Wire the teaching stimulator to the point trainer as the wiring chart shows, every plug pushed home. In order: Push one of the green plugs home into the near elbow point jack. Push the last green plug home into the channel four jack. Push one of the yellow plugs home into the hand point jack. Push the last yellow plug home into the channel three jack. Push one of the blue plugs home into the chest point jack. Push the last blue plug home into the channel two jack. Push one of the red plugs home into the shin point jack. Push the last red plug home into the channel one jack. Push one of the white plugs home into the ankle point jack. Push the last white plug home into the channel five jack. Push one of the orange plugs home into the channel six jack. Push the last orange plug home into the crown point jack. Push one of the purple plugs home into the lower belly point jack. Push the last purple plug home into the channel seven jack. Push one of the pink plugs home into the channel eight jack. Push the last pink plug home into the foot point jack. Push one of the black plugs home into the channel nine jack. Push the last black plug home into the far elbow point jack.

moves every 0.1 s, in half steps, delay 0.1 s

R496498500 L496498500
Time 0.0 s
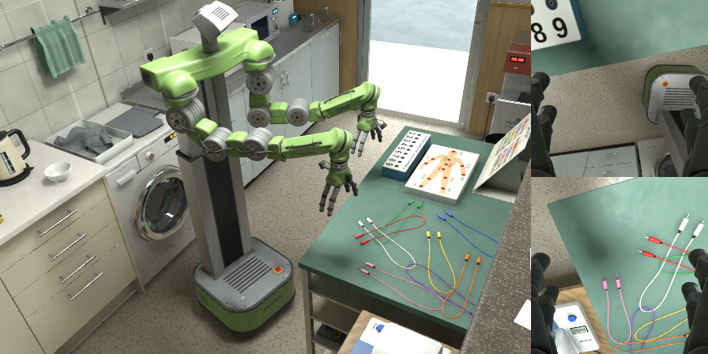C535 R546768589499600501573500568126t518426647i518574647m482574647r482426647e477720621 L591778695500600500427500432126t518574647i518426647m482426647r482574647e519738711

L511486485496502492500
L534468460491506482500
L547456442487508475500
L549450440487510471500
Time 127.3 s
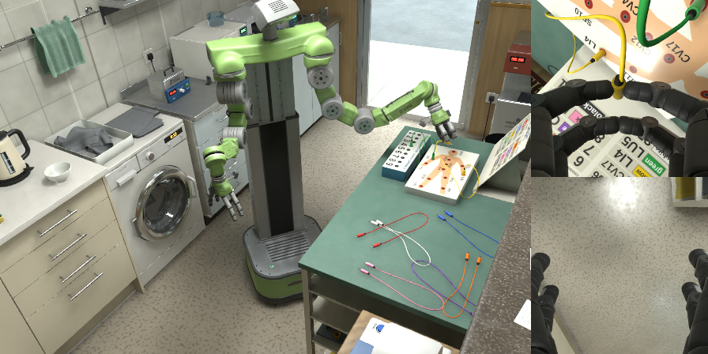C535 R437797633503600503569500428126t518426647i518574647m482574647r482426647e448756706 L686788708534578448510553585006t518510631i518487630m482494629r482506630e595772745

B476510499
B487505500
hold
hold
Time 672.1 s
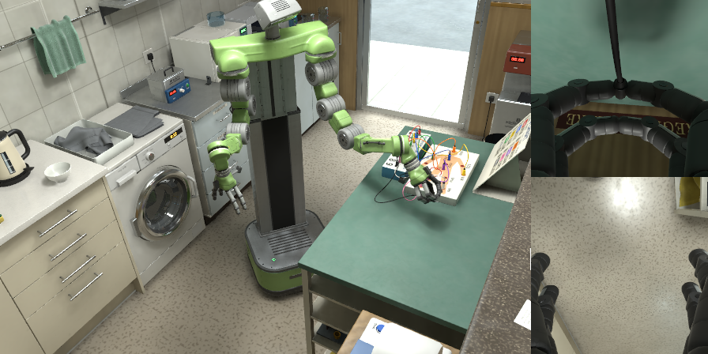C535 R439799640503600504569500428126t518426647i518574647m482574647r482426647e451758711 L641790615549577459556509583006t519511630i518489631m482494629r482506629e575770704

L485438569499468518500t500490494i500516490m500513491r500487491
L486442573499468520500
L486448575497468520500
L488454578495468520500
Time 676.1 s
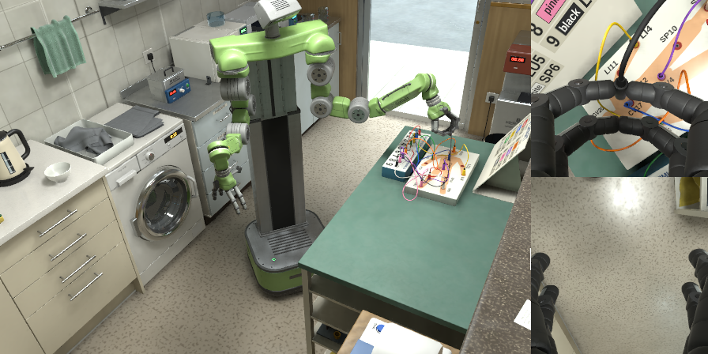C535 R439799640503600504569500428126t518426647i518574647m482574647r482426647e451759710 L683778699540584464409533476006t518512630i518489631m482494630r482506630e591759740

L522554495473496515500t500493496i500511494m500509495r500492495
L520550495471496517500t500492496i500512493m500510494r500490494
L520546493471496519500t500491495i500514492m500511493r500489493
L522542491471494519500t500490494i500515490m500513492r500487492
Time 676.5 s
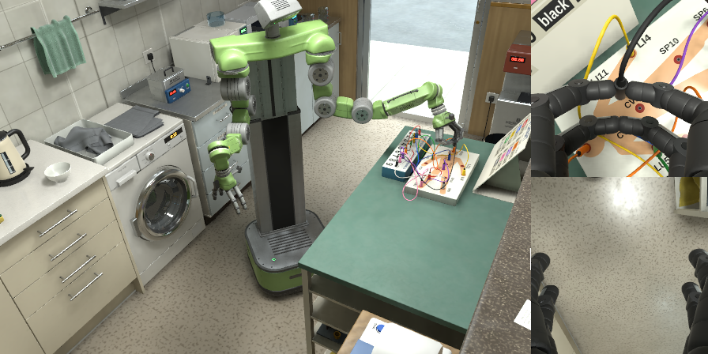C535 R439799640503600504569500428126t518426647i518574647m482574647r482426647e451759710 L688790697531580449407515468006t518512630i518489631m482494630r482506630e595760742

L524538491475496517500i500516489m500513491r500487491e534504508
L524536491481498513500
L526534491490498507500t501489494i500517490m500514491r500486491
L527528489
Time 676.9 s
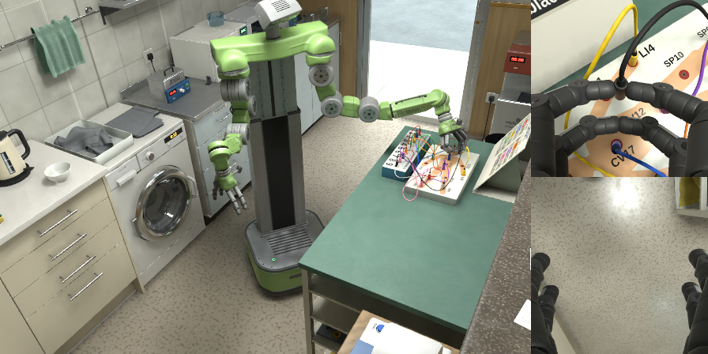C535 R439799640503600503569500428126t518426647i518574647m482574647r482426647e451759710 L694799694523576439406500465006t518511630i518489631m482494630r482506630e603760743

L527524487
L525516487
L514508493
hold
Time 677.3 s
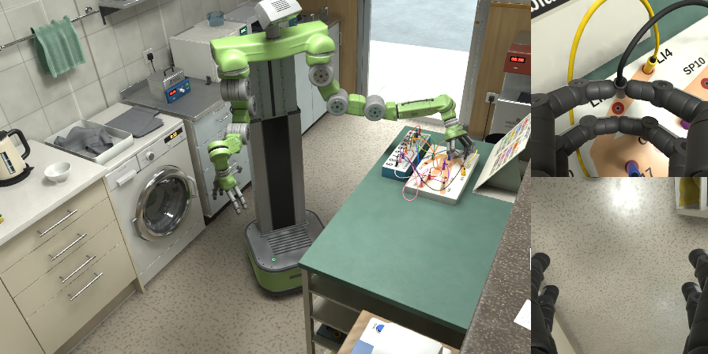C535 R439799640503600504569500428126t518426647i518574647m482574647r482426647e451759710 L699803691523575439406500465006t519511631i518489631m482494630r482506630e608757742

Lt499490494i500515491m500513493r500487493
Lt499493496i500511494m500508496r500492496
L498498502t500495497i500508496m500506497r500494497
L496508508m500505497r500495497
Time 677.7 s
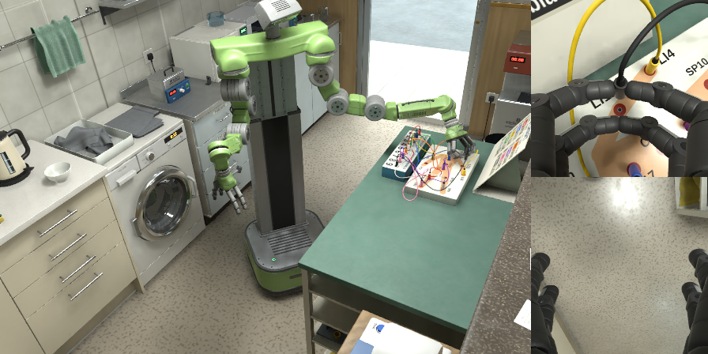C535 R439799640503600503569500428126t518426647i518574647m482574647r482426647e451759710 L699804691524575439407501464006t518511631i518489631m482494630r482506630e608758742

L493518512498500500500t500496498i500507497m500505498r500496498
L493522512i500506497m500504498
L496520510
L496512506t500497498i500505497r500497498
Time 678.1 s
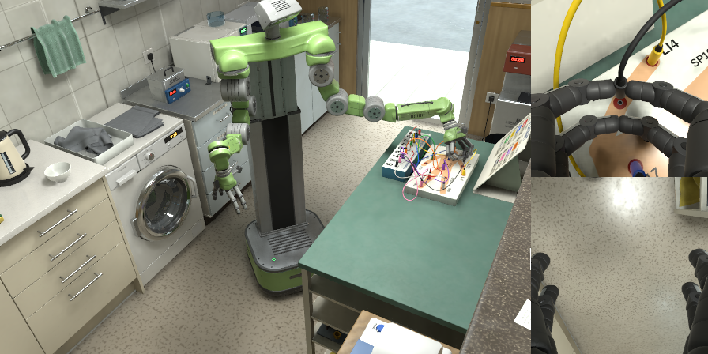C535 R439799640503600503569500428126t518426647i518574647m482574647r482426647e451759710 L699808694524575438407500464006t518511631i518489632m482494631r482506630e607760743

L496504502
hold
Lm500503498
hold
L498498498
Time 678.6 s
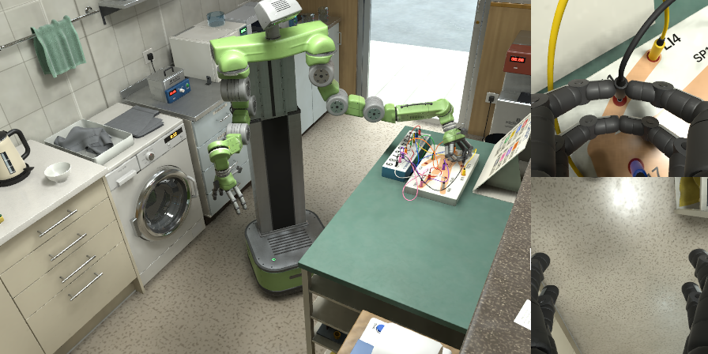C535 R439799640503600504569500428126t518426647i518574647m482574647r482426647e451759710 L698809694524575438407500464006t518512631i518489631m482494630r482506630e607760743

L496498496
hold
L498498500
hold
hold
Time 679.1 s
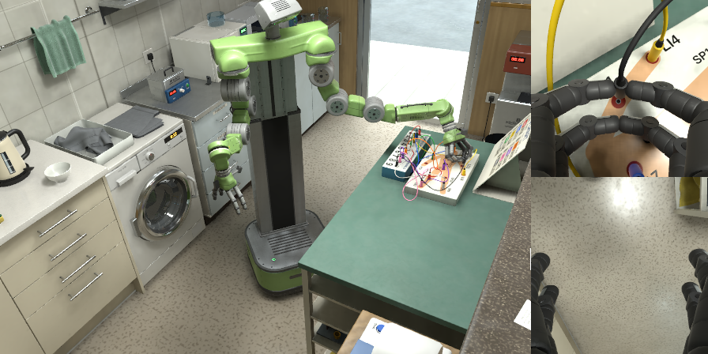C535 R439799640503600504569500428126t518426647i518574647m482574647r482426647e451759710 L698809693524575438407500464006t518512631i518489631m482494630r482506630e607760743

L498498504
L498496506
hold
hold
L498498502500500502500
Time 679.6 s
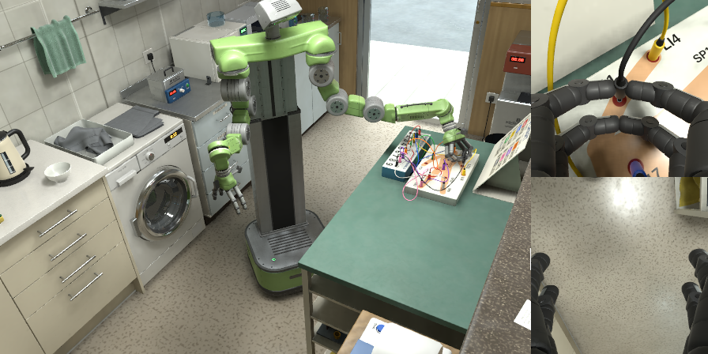C535 R439799640503600504569500428126t518426647i518574647m482574647r482426647e451759710 L698809693524575438407500464006t518512631i518489631m482494630r482506630e607760743

hold
hold
L498498502
L498502502
L498508502
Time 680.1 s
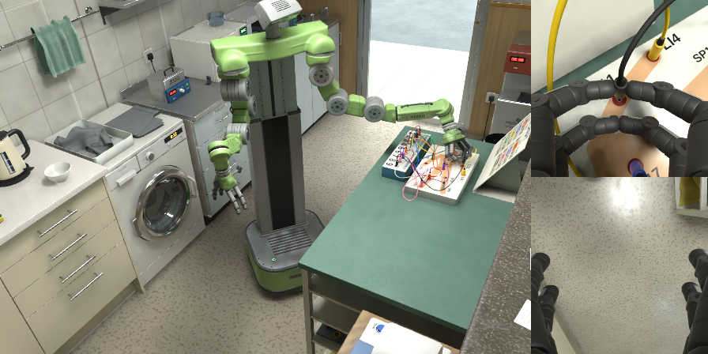C535 R439799640503600504569500428126t518426647i518574647m482574647r482426647e451759710 L698810694523575438407499464006t518512631i518489631m482494630r482506630e607760743

L498510502
L496506504508500502500
L496500506516500505500
L496498508520500505500
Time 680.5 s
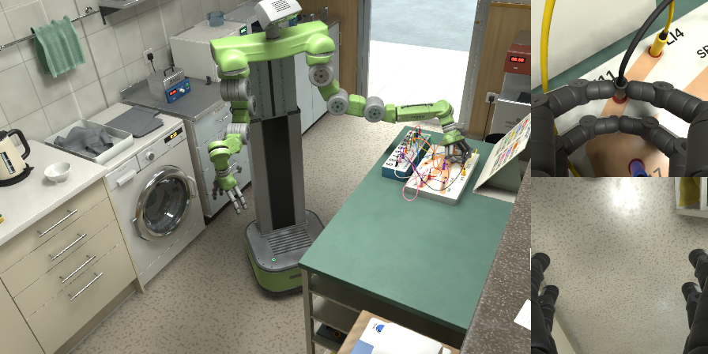C535 R439799640503600503569500428126t518426647i518574647m482574647r482426647e451759710 L698811694522578441407500464006t518512631i518489631m482494630r482506630e608759742

L496498508520500507500
L496500506512498505500
hold
L496500502502500500500
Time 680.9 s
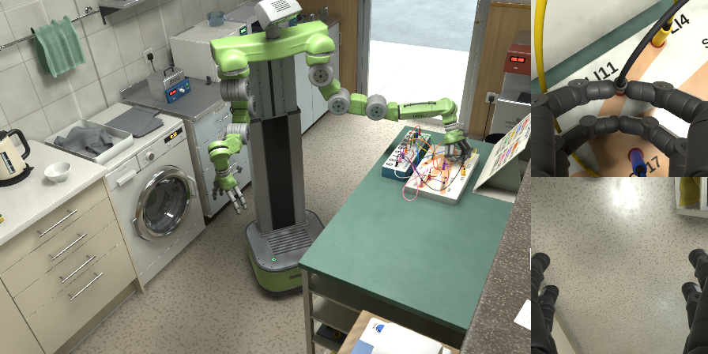C535 R439799640503600504569500428126t518426647i518574647m482574647r482426647e451759710 L698811696520585450407500464006t518511631i518489631m482494630r482506630e609757740

hold
L498498500t500496498i500506497m500504498r500496498
Li500507497m500505498r500495498
L498502500502500502500t500493496i500511494m500509495r500491495
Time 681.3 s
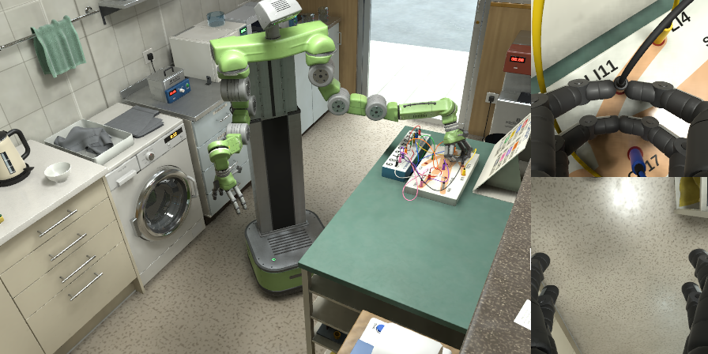C535 R439799640503600503569500428126t518426647i518574647m482574647r482426647e451759710 L697811696520585451407501464006t518511631i518489631m482494630r482506630e609757740

L498506502506500502500t500492496i500513493m500511494r500489494
L498508502510500502500t500490495i500515492m500513492r500487492
L498510502510500504500t500489493i500517489m500515490r500485490
Lt500487492i500520488m500517488r500483488
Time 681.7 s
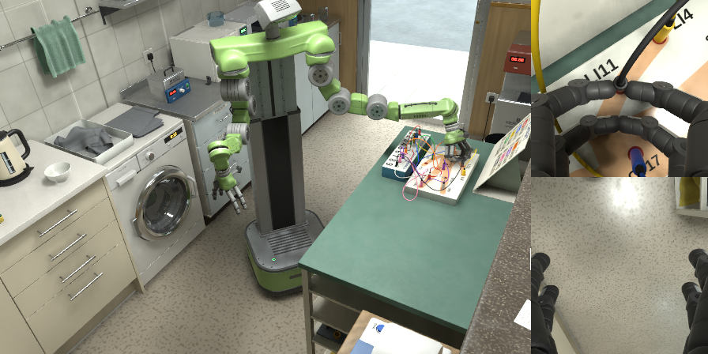C535 R439799640503600503569500428126t518426647i518574647m482574647r482426647e451759710 L698812696518587455407501464006t518511631i518489631m482494630r482506630e611755739

Lt500486490i500522485m500519486r500481486
L496504502t500485489i500524483m500521484r500479484
Lt500484489m500522483r500478483
Li500525483m500521484r500479484
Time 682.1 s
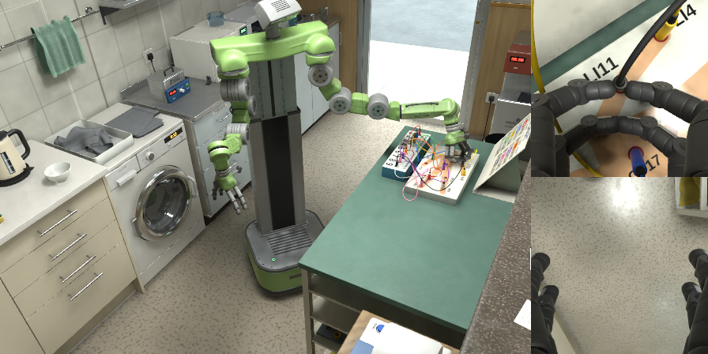C535 R439799640503600504569500428126t518426647i518574647m482574647r482426647e451759710 L697813696518588456407501464006t518511631i518489631m482495630r482505630e611755739

hold
L498502500t500487491i500521486m500517488r500483488
L498498500t500495495i500510493m500505495r500495495
L498490500512500505500t500503499i500498498m500492500r500508500
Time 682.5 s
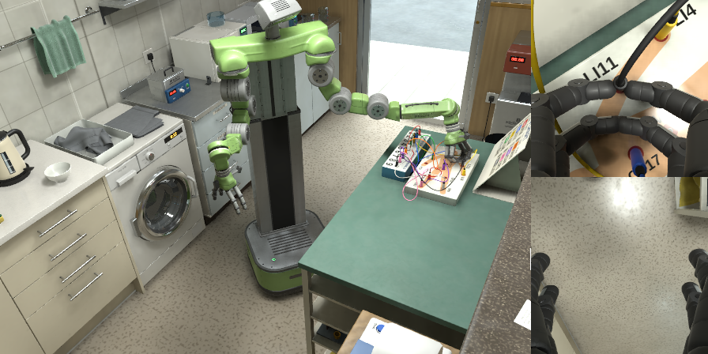C535 R439799640503600504569500428126t518426647i518574647m482574647r482426647e451759710 L697813696518588456407500464006t518511631i518489631m482495630r482505630e611754739

L498480498526500509500t500505500i500495500m500489501r500511501
L500470496531500512500t500505501i500493501
L498468496533500514500i500494501
L498476498524500509500t500501500i500498500
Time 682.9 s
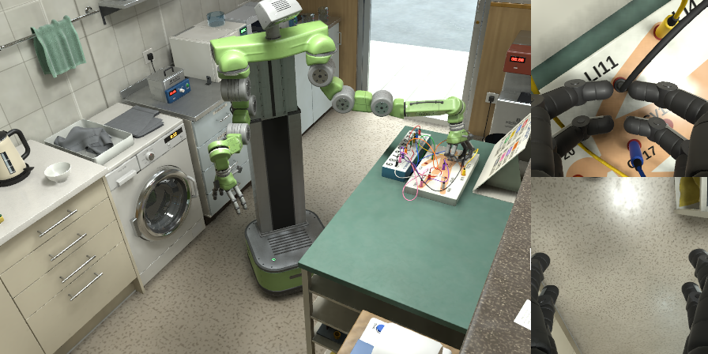C535 R439799640503600504569500428126t518426647i518574647m482574647r482426647e451759710 L698809696511596473407500464015t518516631i518485631m482485631r482515630e617744732

L498488502510500502500
Li500501500
Lt500497500m500501500r500499500
L496498500500500500500t500494500i500505500m500505500r500495500
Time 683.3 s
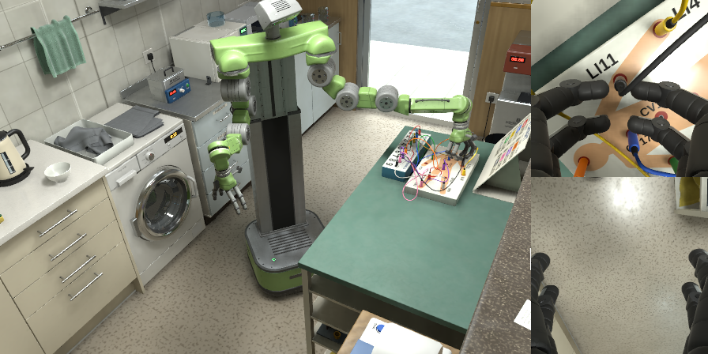C535 R439799640503600504569500428126t518426647i518574647m482574647r482426647e451759710 L697807696508598481407501464017t518516631i518484631m482484631r482516630e618741730

Lt500495500i500505500
L498498500t500496500i500505500m500505500r500495500
Lt500499499i500504498m500504498r500496498
Lt500501500i500501500m500501500r500499500
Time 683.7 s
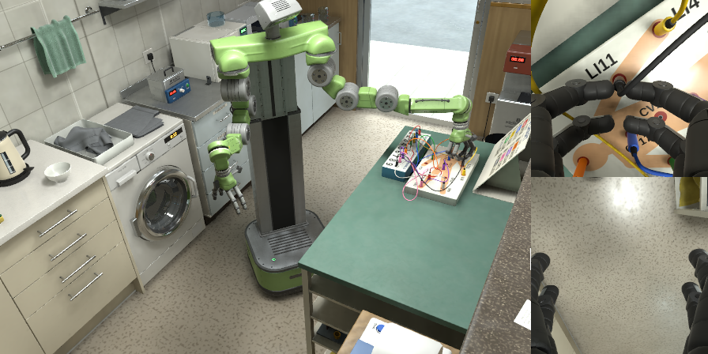C535 R439799640503600504569500428126t518426647i518574647m482574647r482426647e451759710 L697807695508598481407501464006t518510631i518489631m482489631r482511630e618741730

Lt500500499i500503499m500503499r500497499
L496506502t500496498i500507497m500507497r500493497
L496518502t500500501i500500501m500501500r500500501
L496526502t500498500i500503499m500502499r500498499
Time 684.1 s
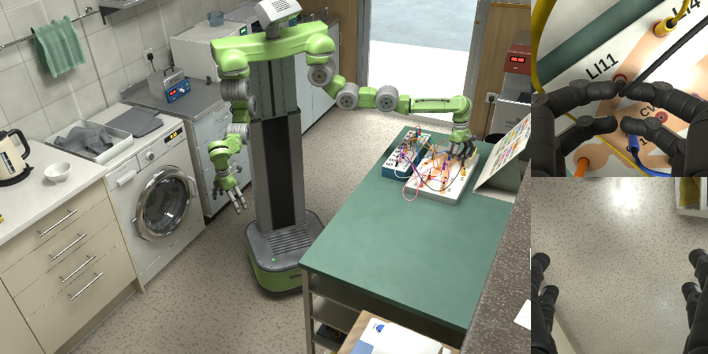C535 R439799640503600503569500428126t518426647i518574647m482574647r482426647e451759710 L697808696509598480407501464003t518510629i518491629m482493629r482507629e618742730

L494536504t500496499i500506498m500504498r500496498
L492538504t500497500
Li500506499r500497498
Lm500503499
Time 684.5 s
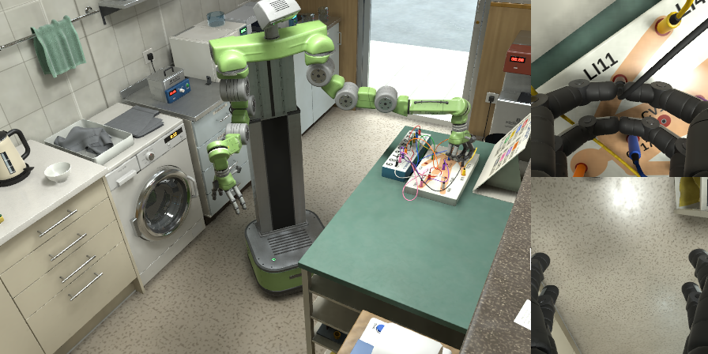C535 R439799640503600503569500428126t518426647i518574647m482574647r482426647e451759710 L697810696510597479407502464003t518509628i518490628m482494629r482506629e618743731

hold
Lr500497499
L494520502t500499501i500504500m500501499r500499499
L494508502t500503502i500499501m500495500r500504500
L494496502t500507502i500494502m500491501r500509501
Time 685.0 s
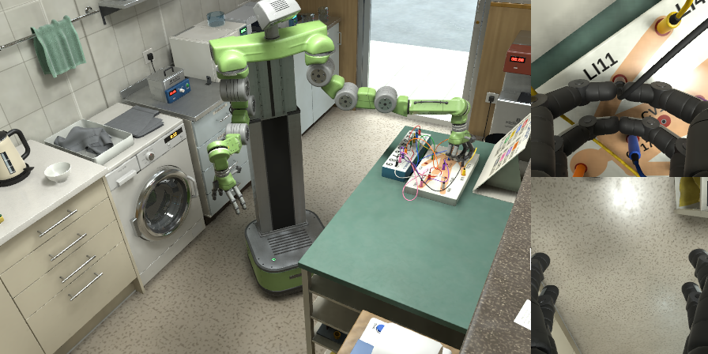C535 R439799640503600503569500428126t518426647i518574647m482574647r482426647e451759710 L697810696509598480407501464003t518510628i518490628m482493629r482507629e618743731

L496484502t500503503i500498503m500495502r500505502
L496470502498500500500t500506502i500492503m500492502r500508502
L496456502492500496500t500505501i500494501m500494501r500506501
L492454504484500493500
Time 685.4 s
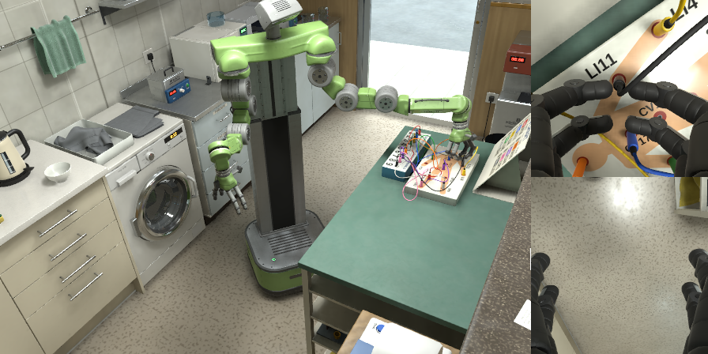C535 R439799640503600504569501428126t518426647i518574647m482574647r482426647e451759710 L697805696509597478407501464017t518517631i518483631m482484631r482516631e617742731

L490452507476500491500r500503500e473524529
L479458513472502491500e462538536
L469462516469502488500
L457468526469500488500
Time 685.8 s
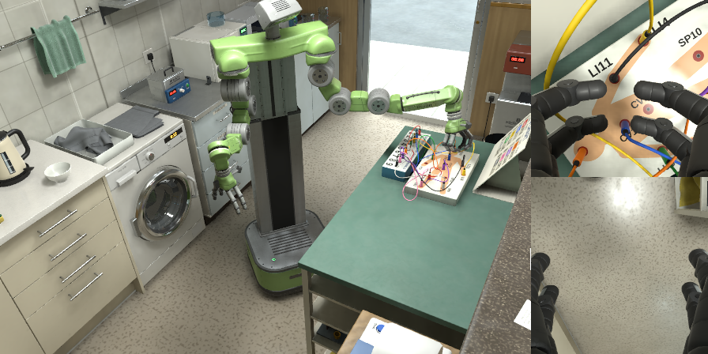C535 R439799640503600504569501428126t518426647i518574647m482574647r482426647e451759710 L693795697517590459407501464022t518519631i518481631m482482631r482519631e607750739

L444474533470500491500
L436482537476502493500
L432490541482502495500
L450496530
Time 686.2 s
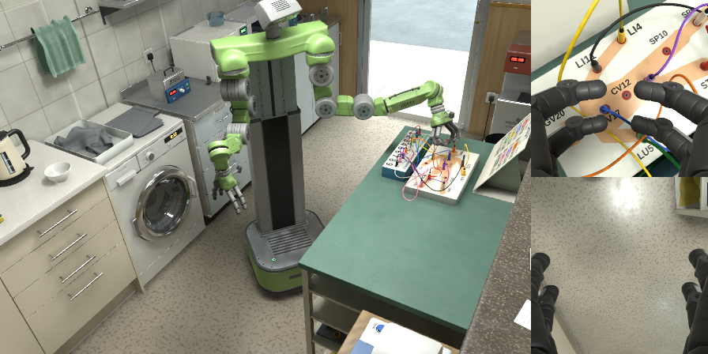C535 R439799640503600503569500428126t518426647i518574647m482574647r482426647e451759710 L680791705523580444407501464022t518519631i518481631m482481631r482519631e591759747

L477500513
L496500502
L500500500498500500500
L500500500498500500500
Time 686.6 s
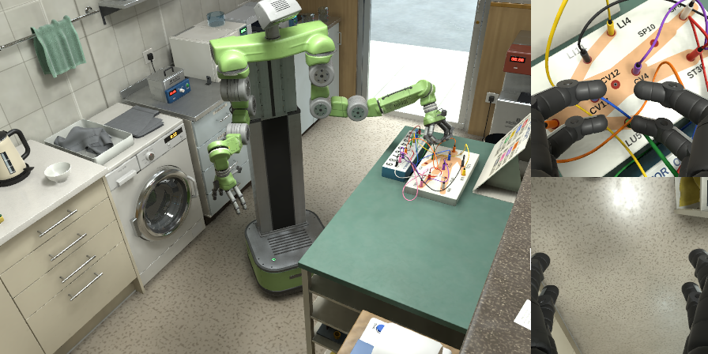C535 R439799640503600504569501428126t518426647i518574647m482574647r482426647e451759710 L678791706523579443407501464022t518519631i518481631m482481631r482519631e589760748

L498498502
L496480504t500506500i500494500m500494500r500506500
L498456506t500511501i500489500m500488500r500511500
L497438512500502500500t500515504i500484505m500484505r500516505
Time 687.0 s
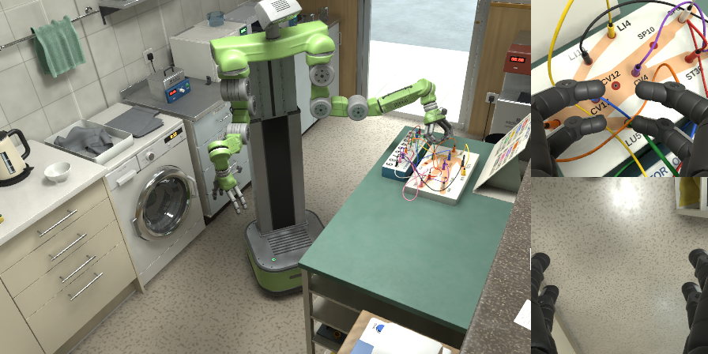C535 R439799640503600504569500428126t518426647i518574647m482574647r482426647e451759710 L678786707523579442407500464032t518525631i518476631m482477631r482524631e589758748

L499430520498504500500t500514509i500485511m500482512r500515511
L498428534490508500500t500517514i500485513m500485513r500515513
L500432548482516499500t500517511i500483510m500482510r500517510
L501446558476520497500t500517506i500481506m500482505r500519506
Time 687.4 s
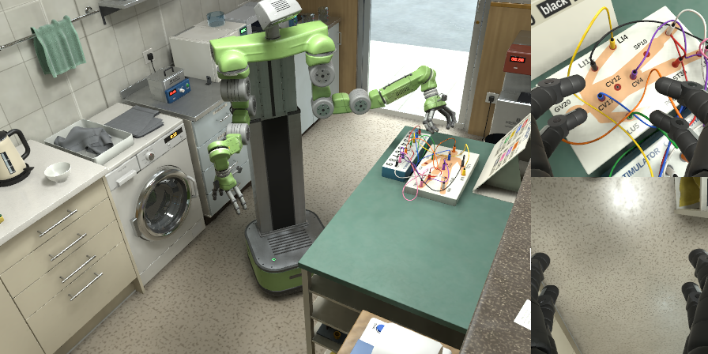C535 R439799640503600504569500428126t518426647i518574647m482574647r482426647e451759710 L678770715518573434404498472080t519548646i518453645m482452646r482547645e593750752

L501462562472522497500m500487502
L501474566472522497500
L499480570474520495500t500503500
L498486578474520495500t500502500
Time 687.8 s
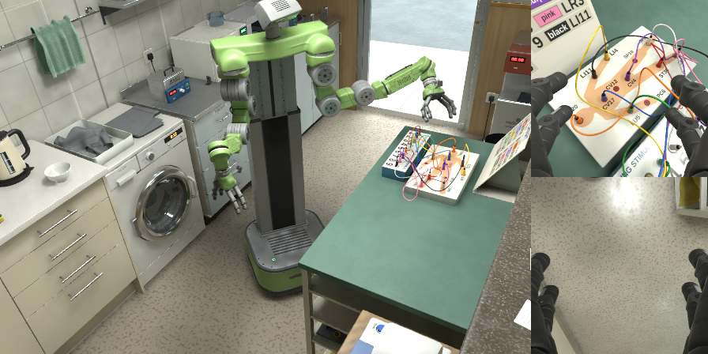C535 R439799640503600504569500428126t518426647i518574647m482574647r482426647e451759710 L678765727509559420401497487098t519557647i518442647m482442647r482558647e599745762

L498490586474518495500e535478556
L498492588478514495500e533486556
L498496586484510497500e529490554
L496498578490508498500e524484547
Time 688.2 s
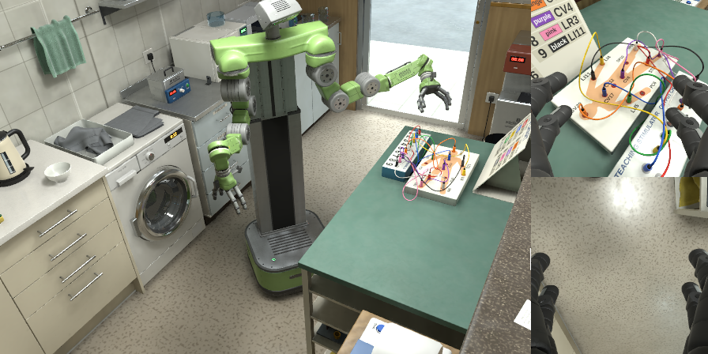C535 R439799640503600503570500428126t518426647i518574647m482574647r482426647e451759710 L678763746501544410400499498100t519558647i518442647m482442647r482558647e606741774

Re500498500 L495498568494504498500e518486541
L496498544e511490527
L497498516e505496510
L498498502e502500502
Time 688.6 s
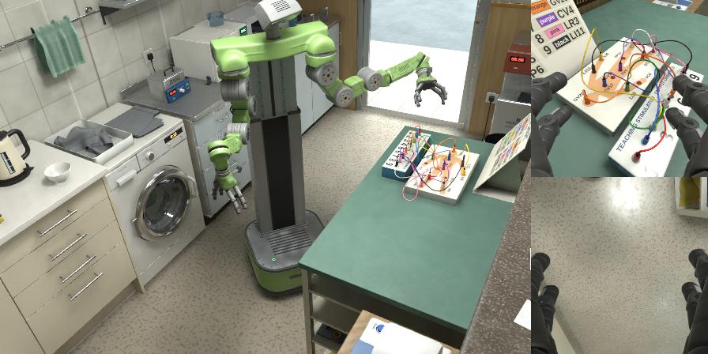C535 R439799640503600503569500428126t518426647i518574647m482574647r482426647e451759710 L678763756500542409400500500100t519558647i518442647m482442647r482558647e608739780

Le502502500
hold
hold
hold
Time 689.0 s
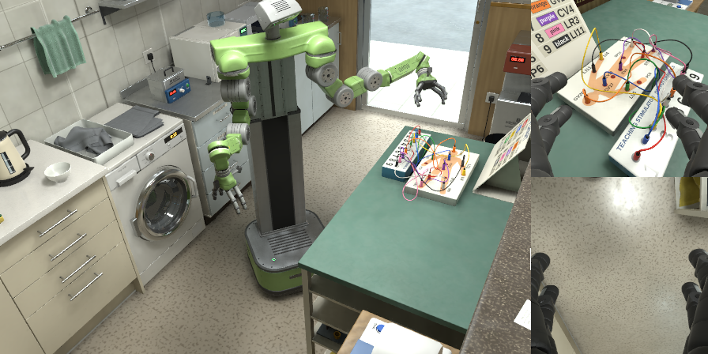C535 R439799640503600503569500428126t518426647i518574647m482574647r482426647e451759710 L678763756500542409400500500100t519558647i518442647m482442647r482558647e608739780

hold
hold
hold
hold
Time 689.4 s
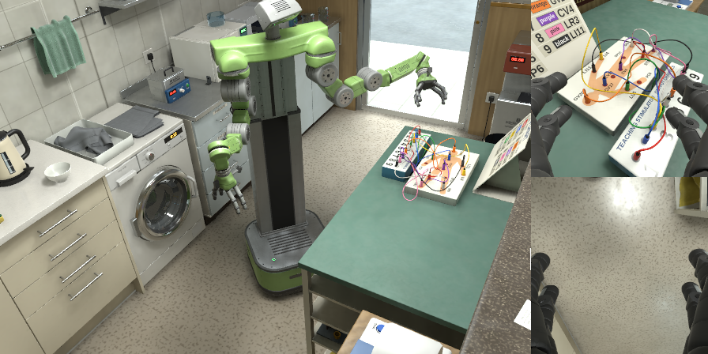C535 R439799640503600503569500428126t518426647i518574647m482574647r482426647e451759710 L678763756500542409400500500100t519558647i518442647m482442647r482558647e608739780

hold
hold
hold
hold
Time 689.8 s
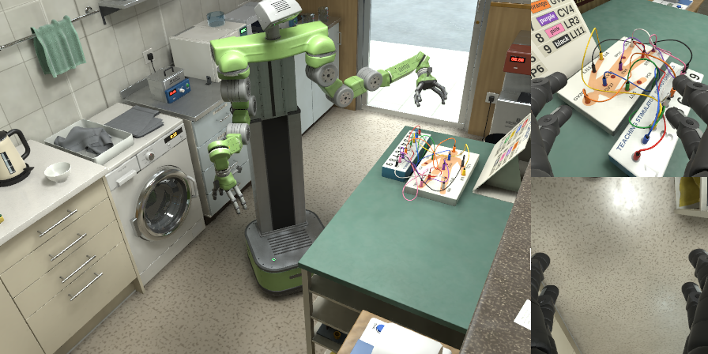C535 R439799640503600503569500428126t518426647i518574647m482574647r482426647e451759710 L678763756500542409400500500100t519558647i518442647m482442647r482558647e608739780

done
